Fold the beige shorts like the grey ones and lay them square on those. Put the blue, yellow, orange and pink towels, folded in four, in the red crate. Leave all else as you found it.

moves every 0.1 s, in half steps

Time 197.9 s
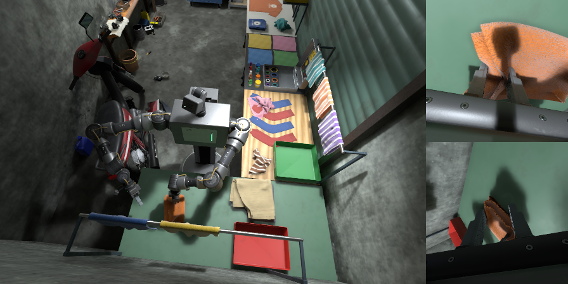C561 R396832317537569438445570546038e335766408 L445868329485595474511476404029e511781338

L501504491484500498492
L503504490477500498500
L501506491472500497494
L501506488469500495500
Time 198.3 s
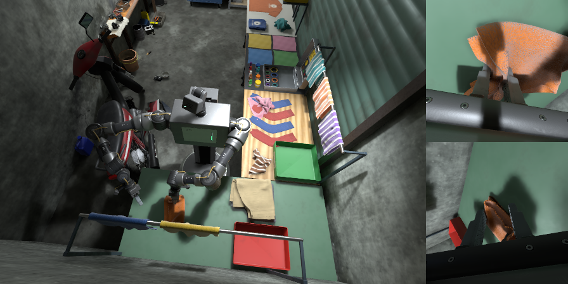C561 R397832317537569438445570546038e335766408 L445867328487590458511460409021e508781340

L501508488468500496500e474526523
L502508487472500497500e489546519
L501510486480500497490e498554516
L502512484488500499500
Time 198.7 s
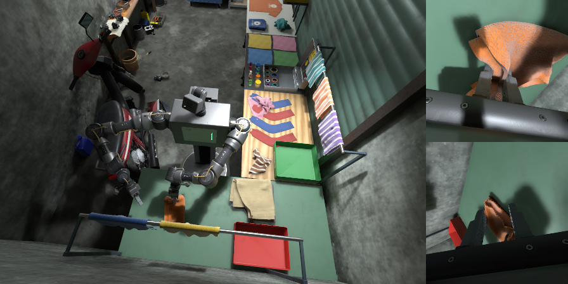C561 R396832317537569438445570546038e335766408 L445867327489583445510446416016e504787343

L501510488493500500492
L501510488497500500492
L501508488497500500492
hold
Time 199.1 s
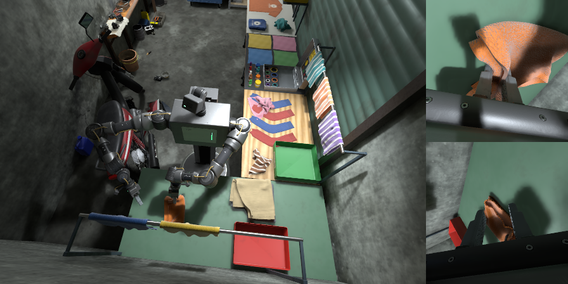C561 R397832317537569438445570546038e335766408 L445867327489582444509444417015e504789344

hold
hold
L505502486502498501500
L507494483504498501500
L510482483512500501500e520472480
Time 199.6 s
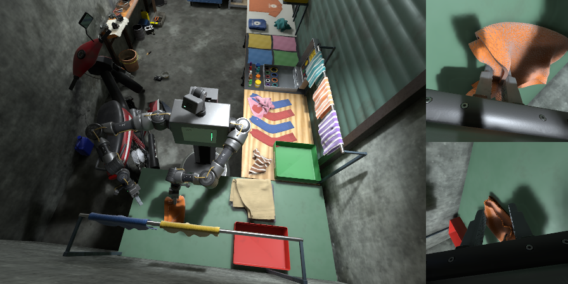C561 R396833317537569438445570546038e335766408 L446867326489583445510446417015e506788343

L512468487516500502500e522450474
L511458485516500502500e522440474
L509456484516500502500e518438479
L507452480513500502500e519438481
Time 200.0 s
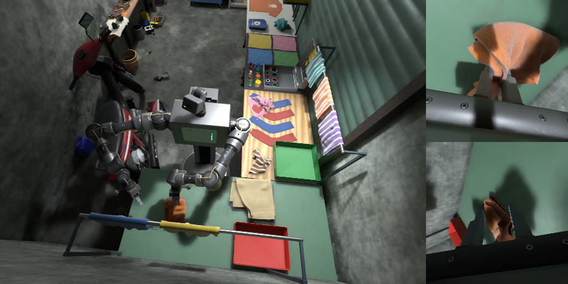C561 R397832317537569438445570546038e335766408 L448859322488588454511455411015e510777338

L506448478509500501500e515438486
L504442474507500500500e514440488
L503440472e509438494
L502436470504500501500e510430497
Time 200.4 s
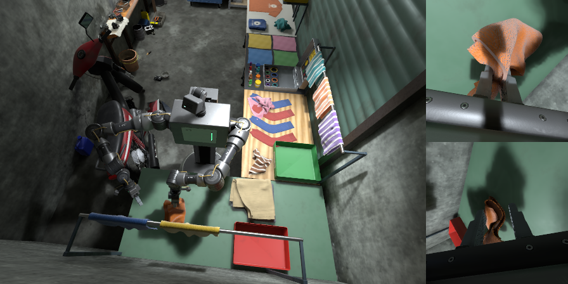C561 R396832317537569438445570546038e335766408 L449848317488590459511460409015e513764335

L504434471504500501500
L506434475504500501500
L505430476e513436502
L507434480503500500500e510432507
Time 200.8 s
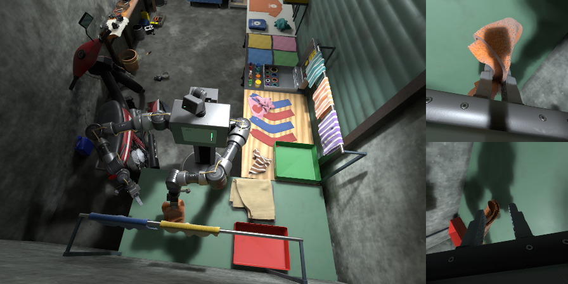C561 R396832317537569438445570546038e335766408 L450834311487591461511462408015e515751335

L509434484
L511434485
L512434484e518450506
L511446488e512446511
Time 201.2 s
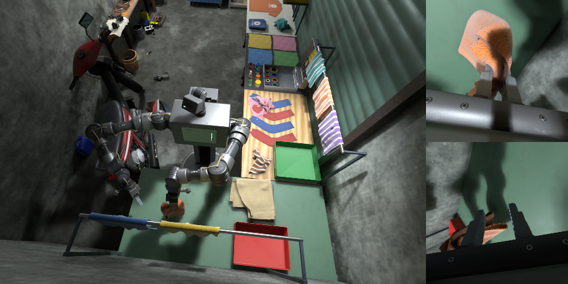C561 R396833317537569438445570546038e335766408 L451822309487591462511463408015e518740336

L508460493e507458510
L504480498e504480505
hold
L501500498
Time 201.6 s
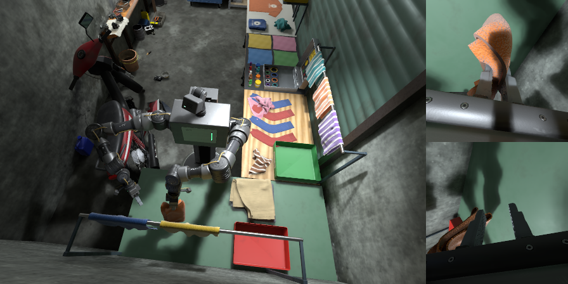C561 R396832317537569438445570546038e335766408 L453815307487591462511463408015e519735338

hold
hold
hold
hold
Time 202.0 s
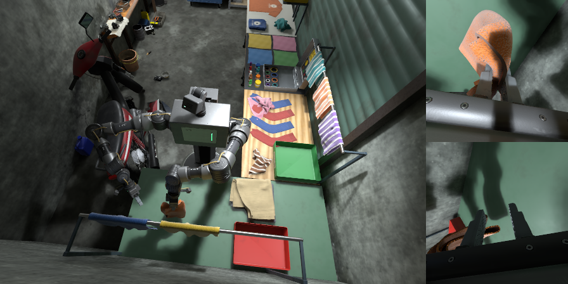C561 R396832317537569438445570546038e335766408 L453815307487591462511463408015e519735338

hold
hold
hold
hold
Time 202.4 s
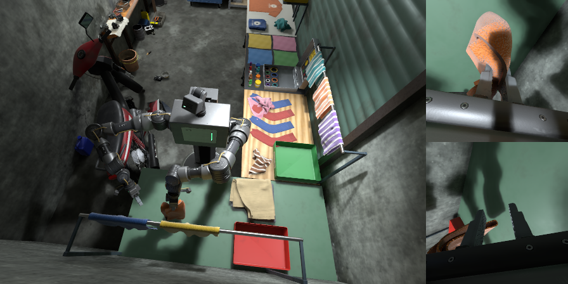C561 R396833317537569438445570546038e335766408 L453815307487591462511463408015e519735338

hold
hold
hold
hold
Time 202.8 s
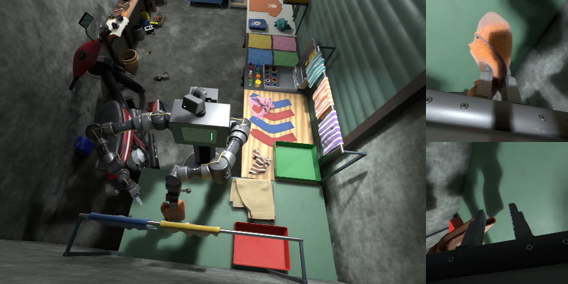C561 R396833317537569438445570546038e335766408 L453815307487591462511463408015e519735338

hold
hold
hold
hold
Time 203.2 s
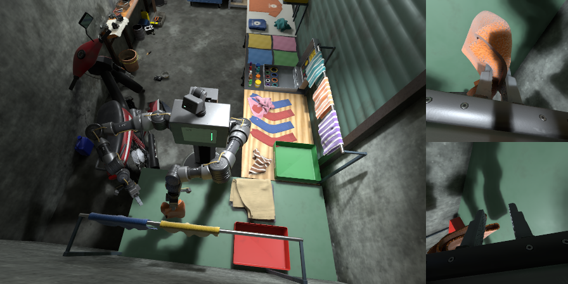C561 R396833317537569438445570546038e335766408 L453815307487591462511463408015e519735338

hold
hold
hold
hold
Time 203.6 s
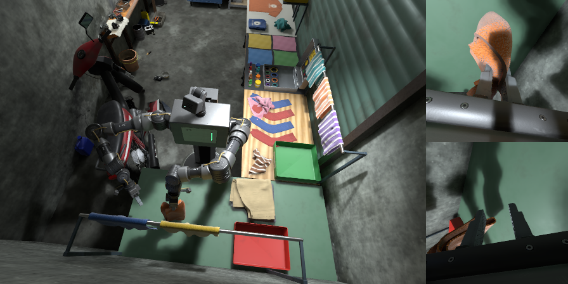C561 R396833317537569438445570546038e335766408 L453815307487591462511463408015e519735338

hold
hold
hold
hold
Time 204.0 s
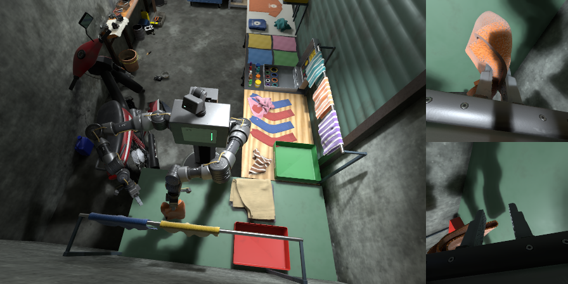C561 R396833317537569438445570546038e335766408 L453815307487591462511463408015e519735338

hold
hold
L519490501499502502500
L539480501
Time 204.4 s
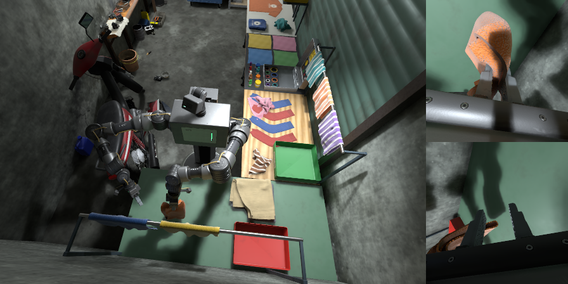C561 R396833317537569438445570546038e335766408 L453815307487591462511463408015e521734337

L564468500499504502500
L582462500499506502500
L591460497499508502500e599454493
L592460495499508502500e599446503
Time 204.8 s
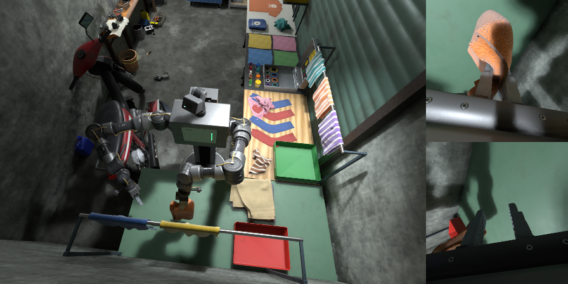C561 R397833317537569438445570546038e335766408 L469807307484590460507461408015e538728335

L590464496499508502500e600456506
L590470496499508502500e601474504
L589476493499508502500
L590478492499506502500
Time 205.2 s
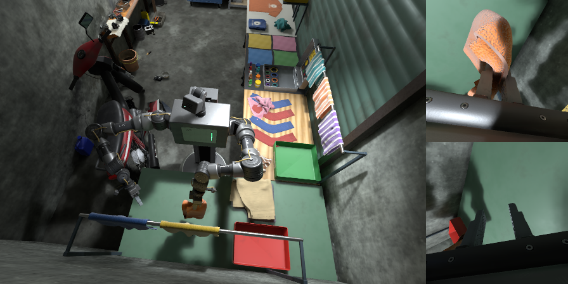C561 R396833317537569438445570546038e335766408 L487801306481589460503460409015e559721336

L591484490499506502500
L590490489497506500500
L592492483496506499500e592504520
L591494477494504498500
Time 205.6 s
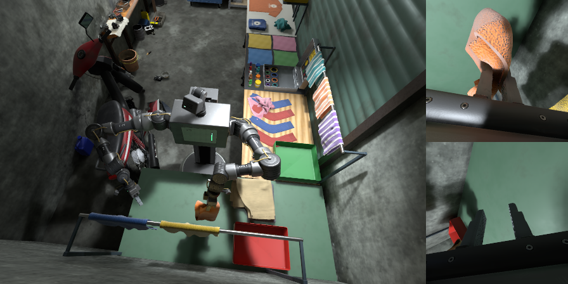C561 R397833317537569438445570546038e335766408 L506798303478589459500458409014e580722339

L593494471492504497500
L592494468492504497500
L591494463494504498500
L592496458494502498500
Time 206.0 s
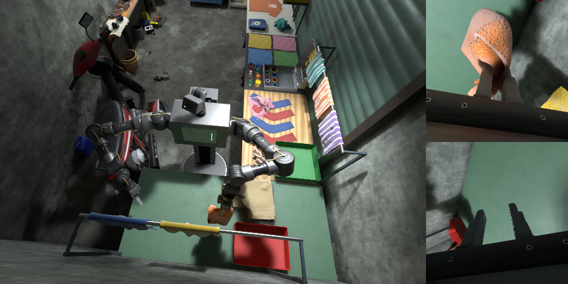C561 R396833317537569438445570546038e335766408 L525797297478587455496454411014e598725344

L591496457494502498500
L589496456492504497500
L587496455491504499500
L583498457493504500500
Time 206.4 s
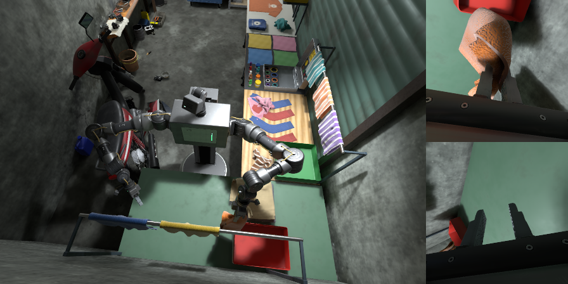C561 R397833317537569438445570546038e335766408 L544796288478585452494450414014e612731350

L583498457493502500500
L582498458493502500500
L585498458493500500500
L588500458493500500500e536518529
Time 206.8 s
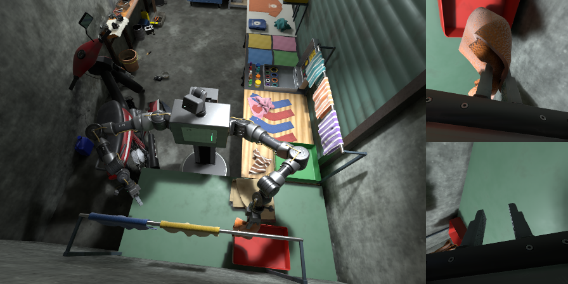C561 R397833317537569438445570546038e335766408 L561796279477583449493446416014e621737356

L589502456493500500500e530514527
L590500454493500500500
L589500453493500500500
L586502454493500500500
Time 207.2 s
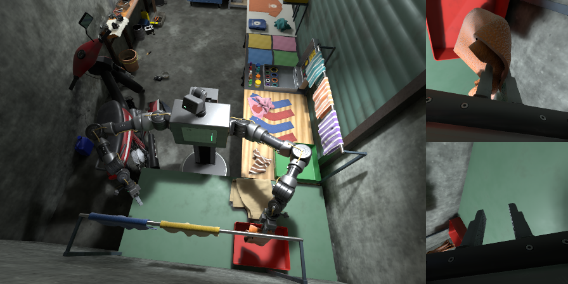C561 R397832317537569438445570546038e335766408 L580797270477581446493443418014e626741361

L583504454493500500500
L577504455493500500500
L566504457493500500500
L556504457493500500500
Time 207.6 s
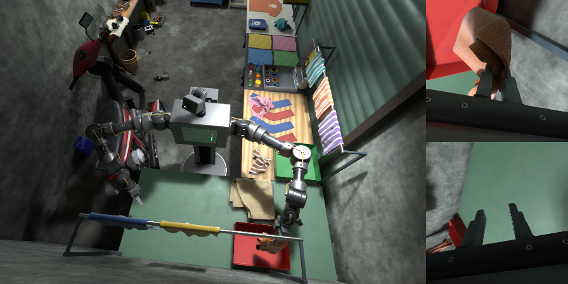C561 R397832317537569438445570546038e335766408 L596798260477578442492439421014e627744360

L543506457492498501500
L535506459492498501500
L524512463
L517514463496500499500
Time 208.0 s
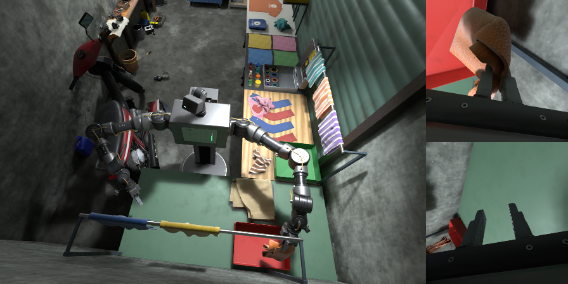C561 R397832317537569438445570546038e335766408 L604799252477576439493436423014e625746357

L512524467
L510530465496500499500
L509540467
L509544467497500500500
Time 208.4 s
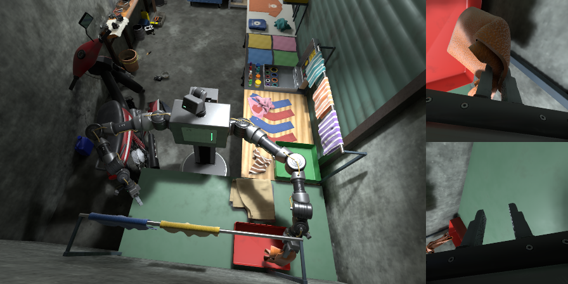C561 R396833317537569438445570546038e335766408 L606806245477575438493435424014e620750351

L506548468497500500500
L502548470
L500542476497500500500
L500530483
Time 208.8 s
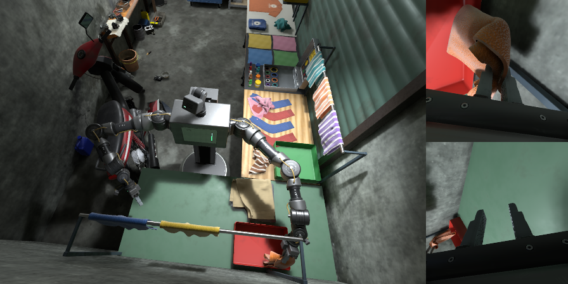C561 R397833317537569438445570546038e335766408 L607815239477574437493434425014e615756345

L501514491497498500500
hold
L499498502497500500500
hold
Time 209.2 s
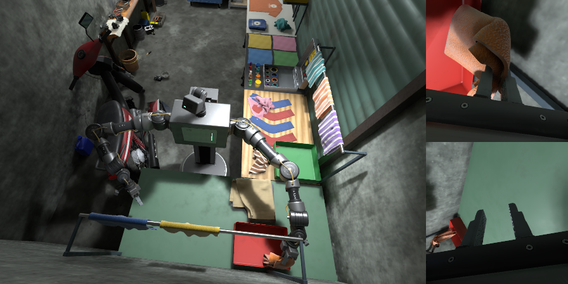C561 R397832317537569438445570546038e335766408 L607818237477573436494433426014e614758345

L500500500
hold
hold
hold
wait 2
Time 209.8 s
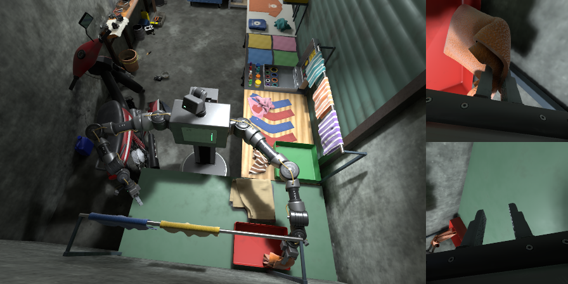C561 R397833317537569438445570546038e335766408 L607818237477573436493433426014e614758345

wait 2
L501502491497500500500
L501506481496500499500
L501514471494500501500
L502518467494500501500
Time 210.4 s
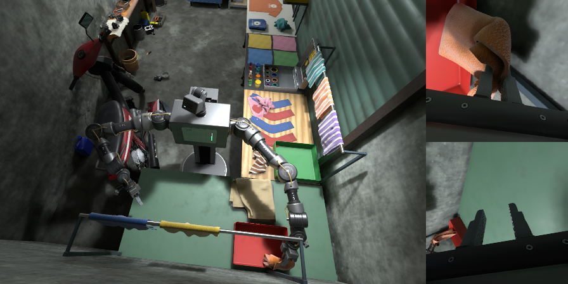C561 R397832317537569438445570546038e335766408 L607819235476572435493432427014e611760342

L502520474493500500500
L502522487
L504526495
L501528498497500500500
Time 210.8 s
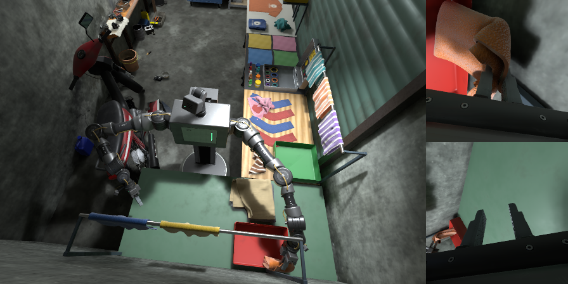C561 R397832317537569438445570546038e335766408 L607824230476570433493430429014e606765339

L500526503500500500500
L500522510504500501500
L501516526508500499500
L503514544511500498500e537480524
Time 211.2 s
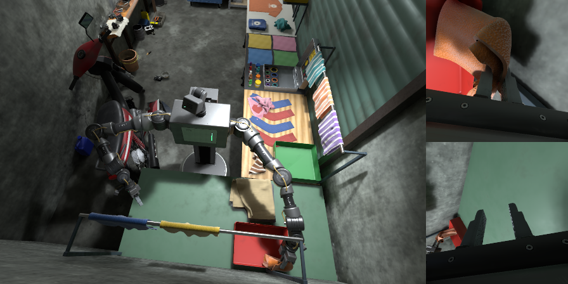C561 R396833316537569438445570546038e335766408 L607829233477572435493432427014e608767340

L506510559513500499500e551470532
Re500498500 L507510565514500501500e550472536
L507516565516500499500e539484531
Re499508502 L505520558517500497500e528492526
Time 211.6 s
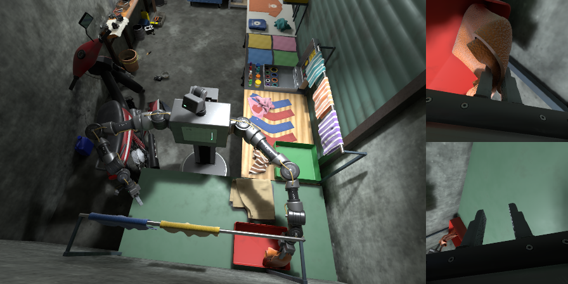C561 R397833317537569438445570546038e335765408 L609831244477577441493438422014e618762347

L504520550516500499500e519490519
L504532550518500499500
L504530545516500499500
L504538545516500499500
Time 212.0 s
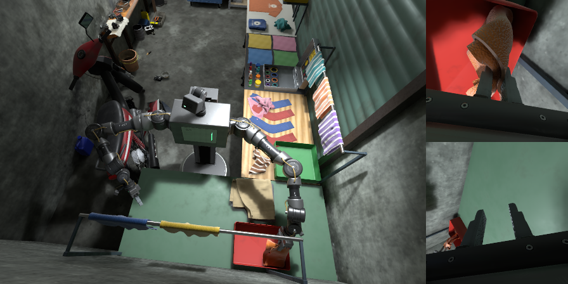C561 R396832317537569438445570546038e335766408 L609837255478584451492448415014e621761350

L504542542518500499500
L505542538518500499500
L502542531518502499500
L502540528518500499500
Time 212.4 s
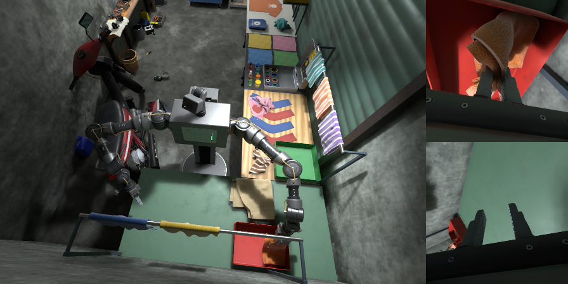C561 R397832317537569438445570546038e335766408 L610846263479590461492459409014e621763350

L501542526518500499500
L504544525518500499500
L502544521518500499500
L501544518518500499500
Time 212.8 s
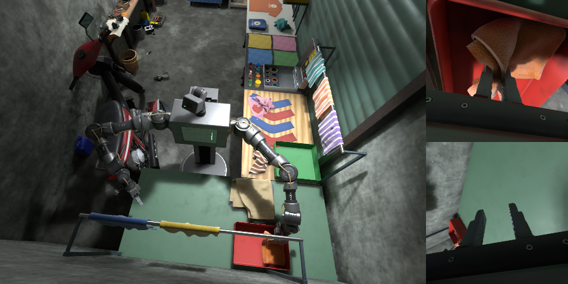C561 R397832317537569438445570546038e335766408 L611855268480594473492471405014e616767345

L499538514515500496500
L500528510511500498500
L501514506
L500506503503500500500
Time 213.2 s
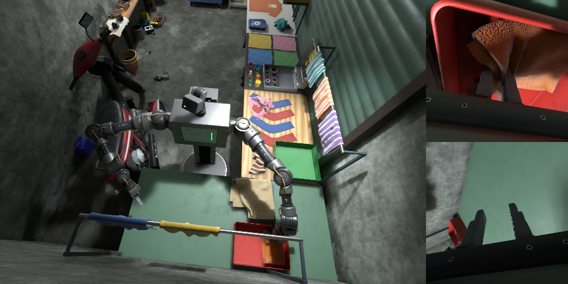C561 R396833317537569438445570546038e335766408 L611861270481596481491479403014e610771342

hold
hold
hold
L500498500500500500504
L500498500500500500513
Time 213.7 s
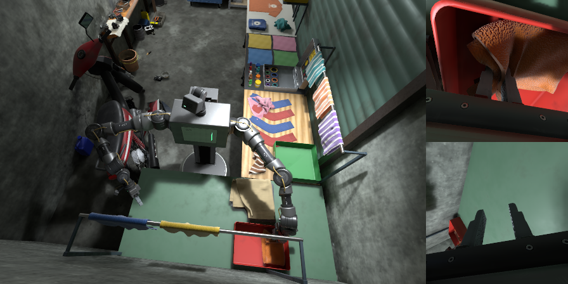C561 R396833317537569438445570546038e335766408 L611861270481596481491479403014e610771341

L500496500502500501500
L500494500503500500516
L500492500503500500500
L502490501503500500507
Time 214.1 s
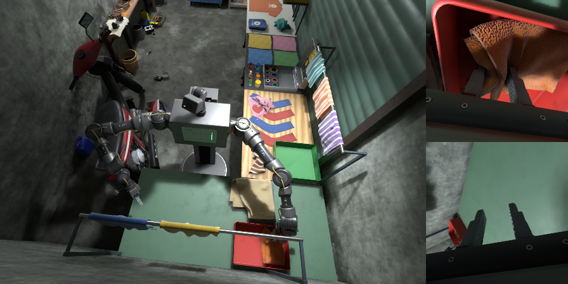C561 R396833317537569438445570546038e335766408 L611860270481597483491481402041e608770341

L500488503503500500500
L500484503503500500503
L499478504
L499472504497500500500
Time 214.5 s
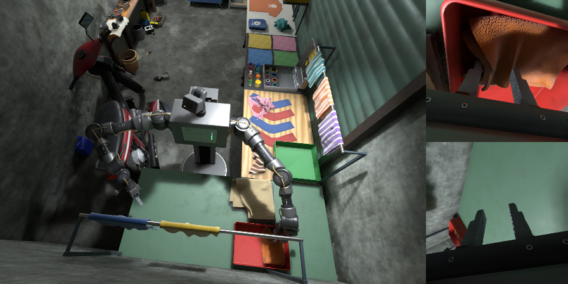C561 R396833317537569438445570546038e335766408 L611856271481597484491482402045e608768340

L501466508
L503460510496500502500
L502452511493500502500
L499448512490500503500
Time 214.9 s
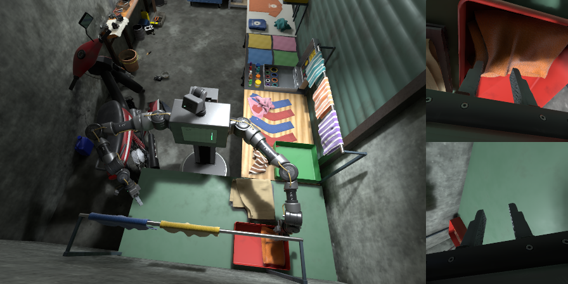C561 R397833317537569438445570546038e335766408 L611849272480596481491479403045e615762345

L494444515484502505500
L490442520481502509500e566472565
L487436525480502507500e563472570
L483434527481502509500
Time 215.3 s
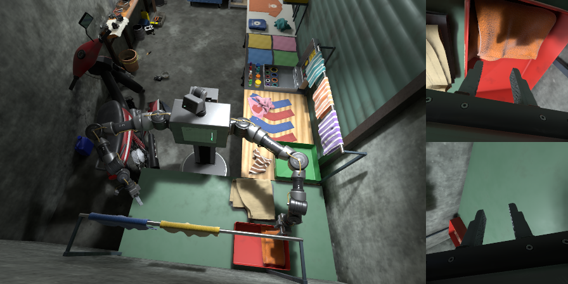C561 R397832317537569438445570546038e335766408 L609837276476592469491466406045e628756358

L484444525484502508500
L489456519488502506500
L493478510
hold
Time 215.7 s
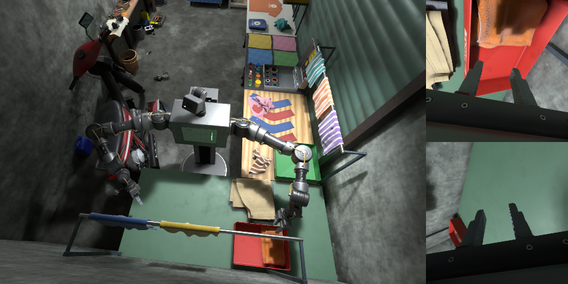C561 R397832317537569438445570546038e335766408 L607827280472588461492458410045e635755368

L500500500500500500500
L500500500
hold
R506496499498502496503 L496496499496500502500
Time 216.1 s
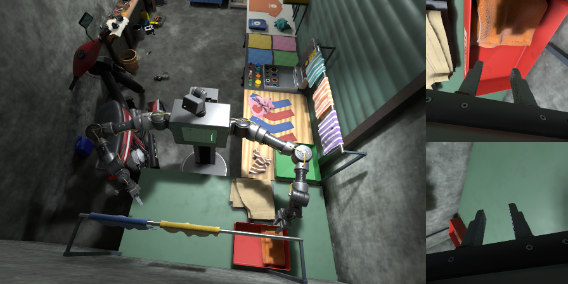C561 R397832317537569438445570546038e335766408 L607827280472588461492457410045e635755368

R514494495497506490500 L485490497489502502500
R521488491495510484500 L472482494479504505500
R532482486489512477500 L458472494471504506500
R539478484487514473500 L449466495466504510500
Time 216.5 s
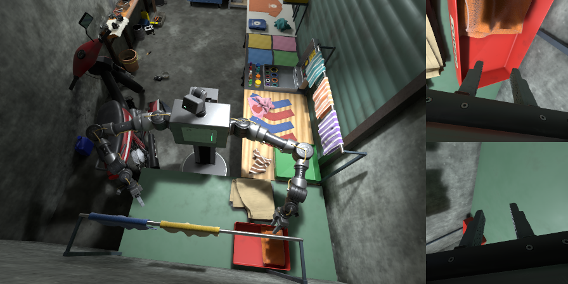C561 R402830314541561432458579545041e335768408 L600823279468580448492443418045e638757373

R542478483487514471500e504514491 L445464494463506510500
R542476483487514471500e504510488 L445466494463506510500
R540476482487516471503e504518488 L444468496464506509500
R540476482487516473500e506520482 L444468496464506509500
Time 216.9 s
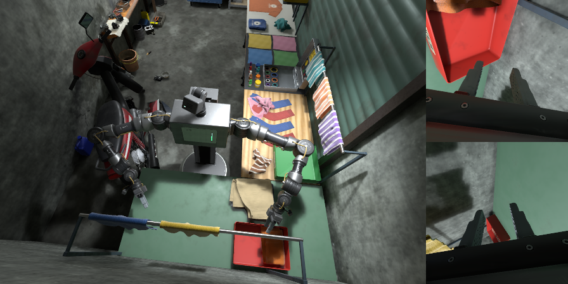C561 R410825311543545422481589541044e336771406 L588816278461562431493424436045e642761380

R539476484486514472500 L442468498463506510500
R539474484484512474500 L443470500463506510500
R537476483483512475500 L440472504463506510500
R539474481480508483500 L440472504463506507500
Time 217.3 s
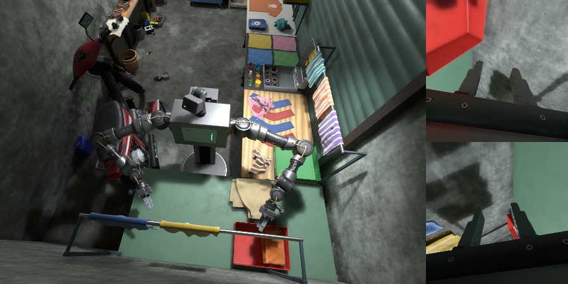C561 R417820308543531415499594534044e338776401 L578811278456542421495411455045e644765383

R539474481473502493500 L438472504464508506500
R540474482470498500500 L436472506464508506500e489518477
R540474482466498502500 L434472506462508505500
R539472484466498502500 L434472506462508505500
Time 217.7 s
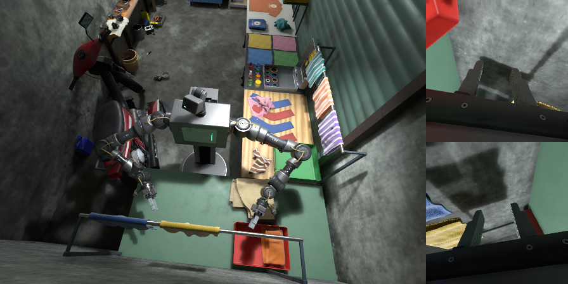C561 R427814303544509411501599511044e342785394 L563804279450516415497402483045e642769379

R539474484468498504500 L434474509462508505500
R539472484468498504500 L433474511462508505500
R539472484466498502500e535540461 L435476512462508505500
R540470482466496502500 L434480509461508506500
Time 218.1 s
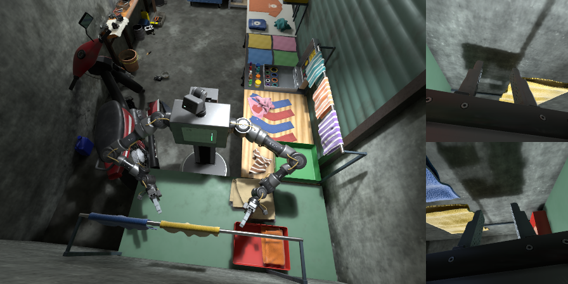C561 R434809301545492411499600491044e349794387 L551800281445495416499400506045e637777370

R541470481466496502500 L437484509461508506500
R543470482466498502500 L437488509462508505500e450550449
R543470482465498504500 L440490508462506502500e449544451
R543468482465498504500 L443492508462506502500
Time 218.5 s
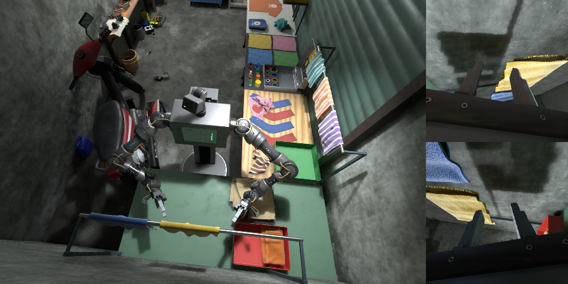C561 R443802296548470417496593464044e357801379 L537797283441470425503407536045e627787360

R543470482463498503500 L444494506463506500500
R544470480462498505500 L446492506463506500500
R545468479462498505500 L448492504463506500500
R539472481468498504500 L455494504467506501500
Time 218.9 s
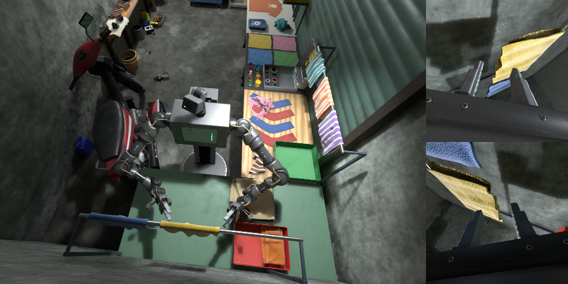C561 R453796292550451429495580441044e367807371 L526795284438451438505419559045e616796353

R531478485475498504500 L463496503474504501500
R520486490483498503500 L476496502483502500500
L489498502492502501500
hold
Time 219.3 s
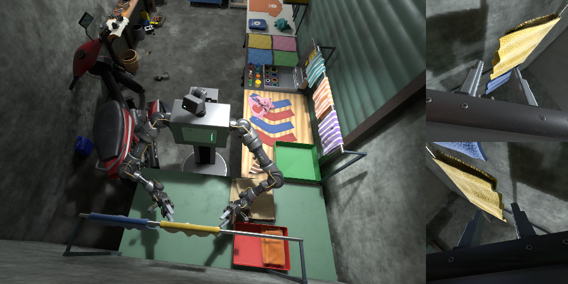C561 R456794290552445435494574433044e373809367 L522795284437445445507426567045e609801350

L500500503500500500500
hold
hold
R506484485497500500497 L493484482497500500496
